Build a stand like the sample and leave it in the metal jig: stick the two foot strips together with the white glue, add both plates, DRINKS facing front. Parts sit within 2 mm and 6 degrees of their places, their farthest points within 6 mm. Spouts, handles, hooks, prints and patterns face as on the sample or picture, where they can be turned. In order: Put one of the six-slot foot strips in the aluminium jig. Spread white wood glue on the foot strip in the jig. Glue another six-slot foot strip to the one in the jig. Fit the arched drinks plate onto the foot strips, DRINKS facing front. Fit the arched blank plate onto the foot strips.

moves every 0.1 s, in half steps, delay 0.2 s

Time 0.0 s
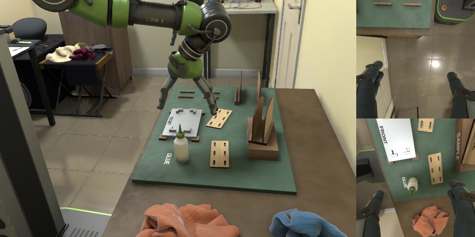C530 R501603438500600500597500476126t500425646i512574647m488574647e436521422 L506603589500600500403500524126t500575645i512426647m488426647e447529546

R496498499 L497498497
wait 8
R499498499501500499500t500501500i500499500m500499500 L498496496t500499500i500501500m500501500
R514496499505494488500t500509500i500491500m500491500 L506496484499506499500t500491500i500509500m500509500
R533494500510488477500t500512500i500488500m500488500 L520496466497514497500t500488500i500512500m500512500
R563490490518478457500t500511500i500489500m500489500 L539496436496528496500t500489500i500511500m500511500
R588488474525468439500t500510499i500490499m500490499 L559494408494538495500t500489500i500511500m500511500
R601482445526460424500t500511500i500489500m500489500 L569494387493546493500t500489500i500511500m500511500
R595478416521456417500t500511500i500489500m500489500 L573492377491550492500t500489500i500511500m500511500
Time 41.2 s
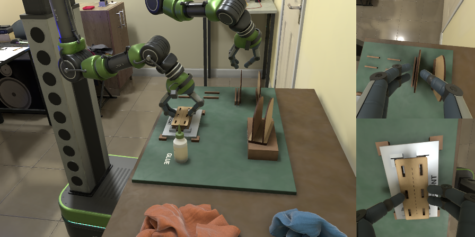C530 R496634479500600500401500517040t500472629i512529630m488529630e404598520 L553607526494591542598512487018t500518646i512483647m488483647e481554569

R499498504
hold
hold
R499498501
hold
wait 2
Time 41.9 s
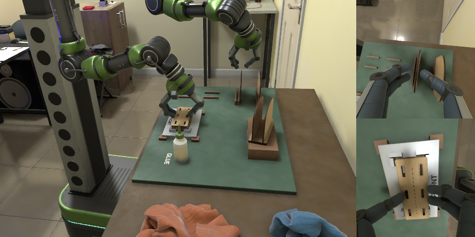C530 R496634479500600501401500517040t500472629i512529630m488529630e404598520 L553607526494591542598512487018t500518646i512483647m488483647e481554569

R500500500 L499510504
R504502498500500497500 L499524504
L499542507
R503504500 L499552507
R499508501 L497554506
R499512501 L497546506
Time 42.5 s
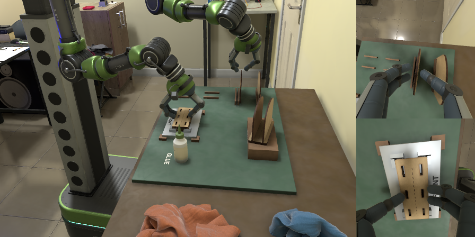C530 R497634479501600501401501517040t500472629i512529630m488529630e404598520 L553611526494591542598512487018t500518646i512483647m488483647e481554569

R497516503 L497528503
R499516501
hold
R497506503
hold
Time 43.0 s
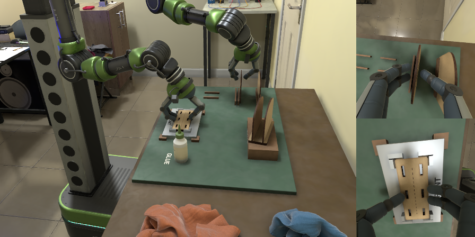C530 R497637479501600501401501517040t500472628i512529630m488529630e403598520 L553619526494590542598512488018t500518646i512483647m488483647e482553569

L500500503
hold
hold
Rt500502500i500499500m500499500 Lt500495500i500505500m500506500
Rt500500501i500499500m500499500
Rt500498500i500502500m500502500 Lt500495500i500505500m500506500
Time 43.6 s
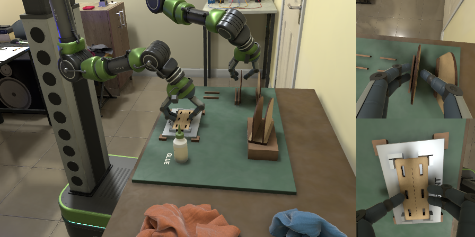C530 R497637479501600500401501517040t500472628i512529630m488529630e403598520 L553619526494591542598512487016t500517646i512483647m488484647e482553569

Rt500497500i500503501m500503501 Lt500495500i500505500m500506500
Rt500496502i500504503m500504503 Lt500495500i500505500m500506500
Rm500503502 Lt500495500i500505500m500506500
Rt500495503i500501501 Lt500499500i500505500m500502500
Rt500495503 Lt500495498i500504499m500505498
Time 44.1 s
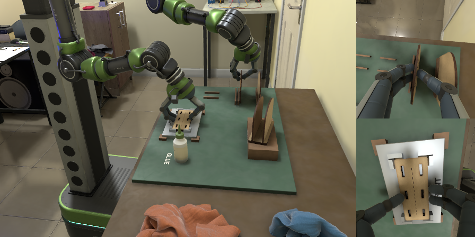C530 R497637479502600500401502517044t500471628i512532632m488532632e403598520 L553619526494591542598512487002t500510646i512491647m488492648e482553569

Rt500494503 Lt500485492i500511495m500512494
Rt500494503 Lt500476486i500517491m500519490
R499494501 L499492501t500474484i500520489m500521488
R497478500 L497480503
R492458488500498500500t500501500 L494464503499498501500
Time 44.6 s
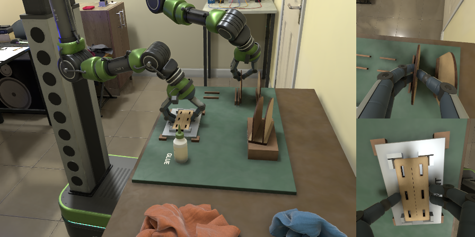C530 R497638479501600501401501517051t500464631i512532632m488533632e403598520 L554619526494591542598512487000t500508645i512493646m488493647e482553569

R484440467500494500500i500501500 L492446500497492503500m500521489
R471434439499490501500 L484442497493476510500
R460436413499486501500t500501500 L473448489487456518500
R452442395499484501500m500501500 L462460485479438524500
R447448385500482500500 L454470483471426523500
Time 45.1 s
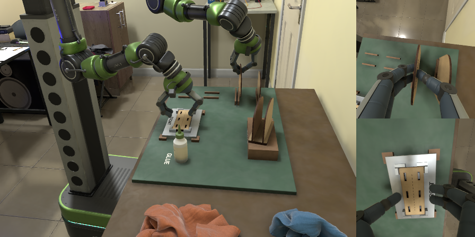C530 R494629473501600500401501514051t500465631i512533632m488533632e405598519 L552611526489591540599514494000t500508644i512493646m488493647e482553569

R450452388500482500500 L454478485464430513500
R454456402499484501500 L461482489457444499500
R459460414499486501500 L467488495453458487500
R465466428499488501500 L470490500445464477500
R470474441499490501500 L470492500436466469500
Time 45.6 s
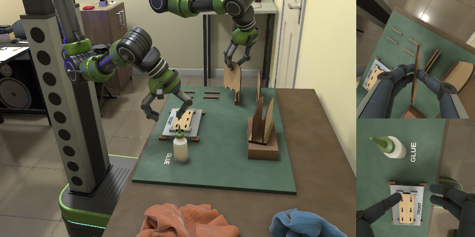C530 R485619451501600501400501502050t500466631i512533632m488533632e412597510 L544607521470595508591526531000t500508644i512493646m488493647e484553571

R481482458 L466490499432462468500
R489488479500496500500 L460488494429456474500
L454486488432446492500
L448486483435440512500
R499498501 L444486476441434530500
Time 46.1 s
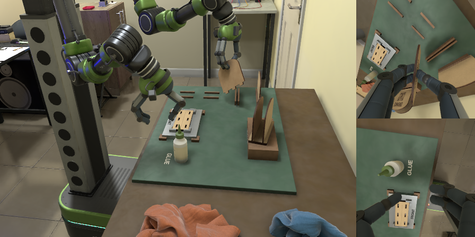C530 R481615441500600501400500497050t500466631i512533632m488533632e415595502 L537605518494590457585527546000t500508644i512493646m488493647e467581591

L442488472445432540500
L440490468450432546500
L440492465454432550500
L439496463460432556500
L440496462465430560500
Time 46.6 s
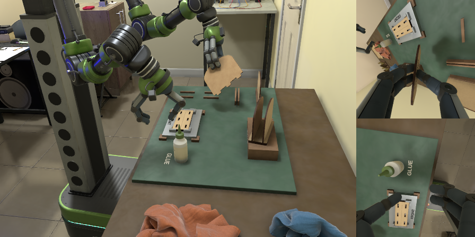C530 R481615441500600501400500496050t500466631i512533632m488533632e415595502 L527602512502569428552561560000t500508644i512493646m488493647e460587597

L440500459469430564500t500476487i500520489
L441500455474430565500
L440504453481432566500
L441506449486432569500
L442508448495434571500
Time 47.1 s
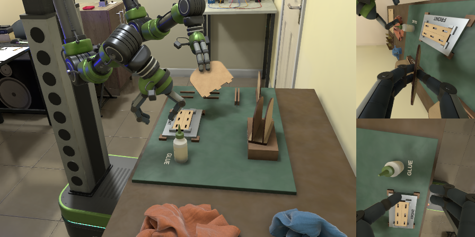C530 R481615441500600501400500496050t500466631i512533632m488533632e415595502 L515602502517554417486584552000t500508645i512493646m488493647e454589599

L442510445502434572500
L445512445509438573500
L445512442518440573500
L449512443526442572500
L449512443535444572500
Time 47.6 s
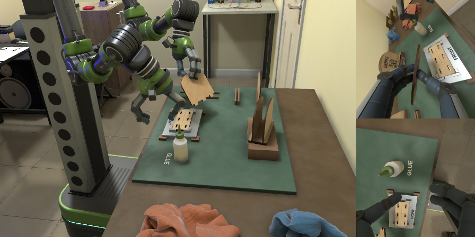C530 R481615441500600501400500496050t500466631i512533632m488533632e415595502 L504605491523565428429562533000t500508645i512493646m488493647e455586591

L455516448540450566500
L462520455541458559500
L473524467533470544500
L482524481523482529500
L490518493
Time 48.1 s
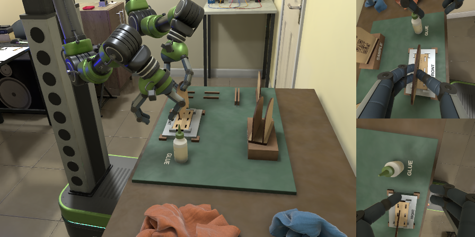C530 R481615441500600501400500496050t500466631i512533632m488533632e415595502 L495609480510588453403518515000t500508645i512493646m488493647e461574576

hold
hold
hold
hold
hold
hold
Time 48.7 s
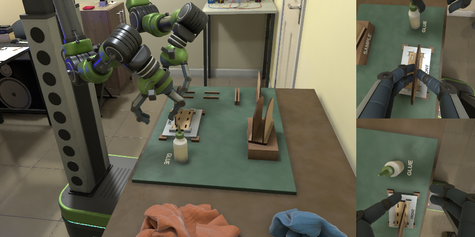C530 R481615441500600501400500496050t500466631i512533632m488533632e415595502 L494612479506591458401512512000t500508645i512493646m488493647e463572573

L497502506500502497500
L496504507498502496500i500521488
L496504507
hold
hold
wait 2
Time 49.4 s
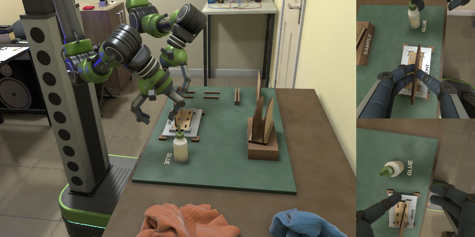C530 R481615441500600501400500496050t500466631i512533632m488533632e415595502 L494612480507590458402513513000t500508645i512493646m488493647e462573574

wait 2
L499500504
L497502506
hold
L499502504
L499504501
L499506501
hold
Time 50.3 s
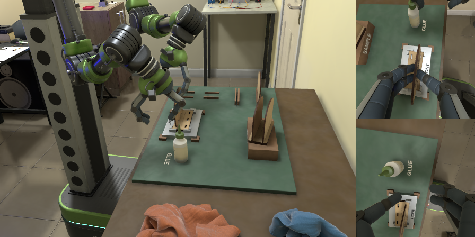C530 R481615441500600501400500496050t500466631i512533632m488533632e415595502 L494613480507590458402513513000t500508645i512493646m488493647e462573575

hold
hold
L499506504
L499510504
L499516504
L499520504
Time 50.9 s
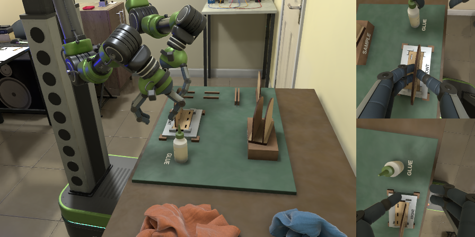C530 R481615441500600501400500496050t500466631i512533632m488533632e415595502 L494614480507590457402514513000t500508645i512493646m488493647e462573574

L499520504
hold
hold
hold
L499506504t500488494i500511495m500511495
L499502504t500501500i500501500m500501500
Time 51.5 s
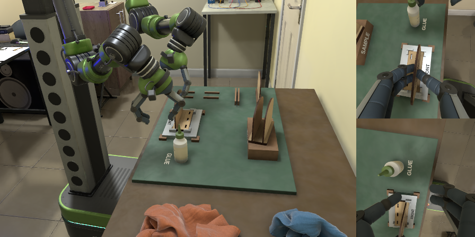C530 R480615441500600501400500496050t500466631i512533632m488533632e415595502 L494615480507590457402514513000t500508645i512492646m488493647e462573575

L499500504t500501500i500499500m500499500
L499498504t500502500i500498500m500498500
Lt500503500i500496500m500496500
Lt500508500i500492500m500491500
R497498503 L497494503t500508500
L497490503t500505500
L499476501
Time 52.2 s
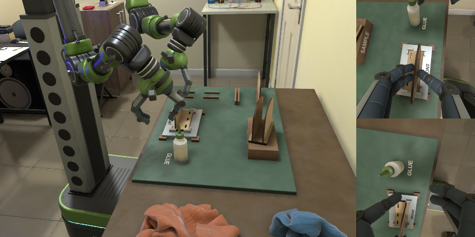C530 R481615441500600501400500496050t500466631i512533632m488533632e415595502 L494615480507590458402513513011t500515645i512486647m488487647e462574575

L501460501499502499500
L520440502496504496500
L543430504491506489500
L578438503482510481500
L608456503476514473500
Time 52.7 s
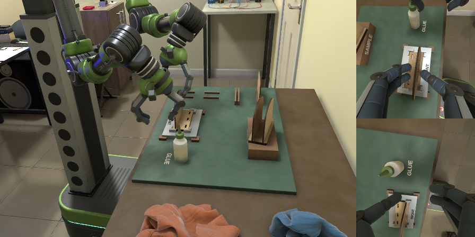C530 R481615441500600501400500496050t500466631i512533632m488533632e415595502 L494610480507590457402514513018t500518645i512483647m488483647e462573574

L629470503470522465500
L640476503467530456500
L640476506468540446500
L638474506469548439500
L629472512473556435500
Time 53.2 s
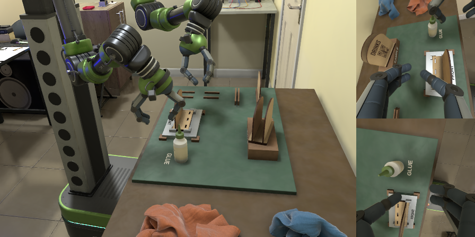C530 R481615441500600501400500496050t500466631i512533632m488533632e415595502 L518601480518578439410538522018t500518645i512483647m488482647e472569576

L618474518475562432500
L605478524484566431500
L589484529489568431500
L575490533497572432500
L563496538502574435500
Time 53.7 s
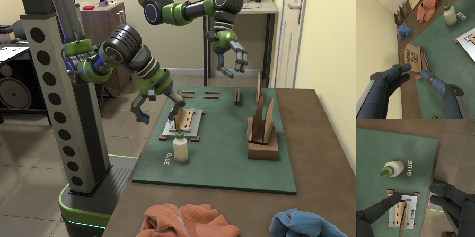C530 R481615441500600501400500496050t500466631i512533632m488533632e415595502 L543596482519556420449576541018t500518645i512483647m488482647e480565579

L553502543508576437500
L545510549514576440500
L538514553517576443500
L533520556523578445500
L530522559527578446500
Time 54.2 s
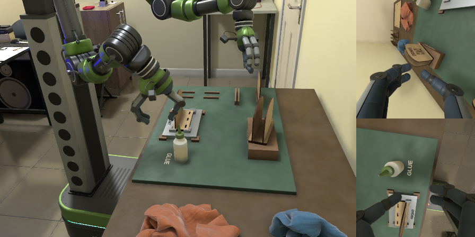C530 R481615441500600501400500496050t500466631i512533632m488533632e415595502 L555596489500554416511583554018t500518645i512483647m488482647e487560581

L529526564530578449500
L526528567534578453500
L526528569537580456500
L526526572542580457500
L528524574543580458500
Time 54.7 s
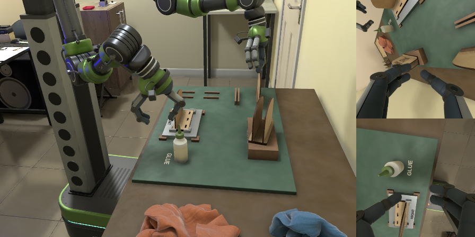C530 R481615441500600501400500496050t500466631i512533632m488533632e415595502 L561601501481573434565560547018t500518645i512483647m488482647e491555582

L529518572546578461500
L529514567546578464500
L524508554548578465500
L519504542547574469500
L513502528540562474500
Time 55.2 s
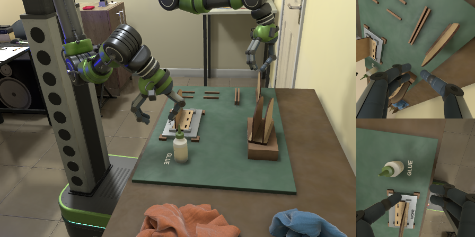C530 R481615441500600501400500496050t500466631i512533632m488533632e415595502 L567606516477593472595528515018t500518645i512483647m488482647e493551580

L507498517530548481500
hold
L499496507508514494500
hold
hold
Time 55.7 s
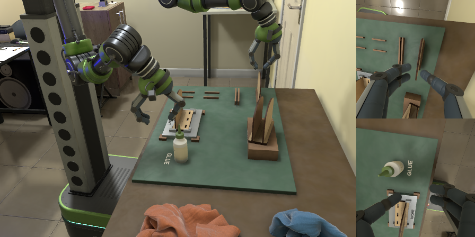C530 R481615441500600501400500496050t500466631i512533632m488533632e415595502 L570607521486599502598514484018t500518645i512483647m488482647e492550577

hold
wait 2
L497506503
L499516504
L500530506
L499540507
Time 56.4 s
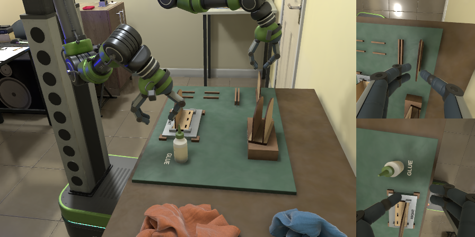C530 R481615441500600501400500496050t500466631i512533632m488533632e415595502 L569608521487599502598513483018t500518645i512483647m488482647e492550577

L499540507
L497532506
L499518504
hold
L497502503
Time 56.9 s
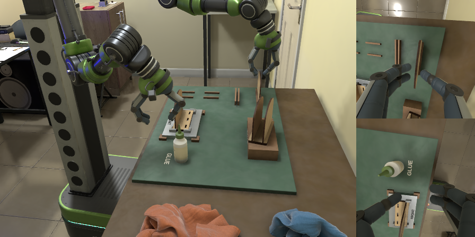C530 R481615441500600501400500496050t500466631i512533632m488533632e415595502 L570614521487599502598513483018t500518645i512483647m488482647e492550577

hold
hold
hold
Lt500497501i500504500m500506500
Lt500496501i500505500
Lt500496500i500505500m500506499
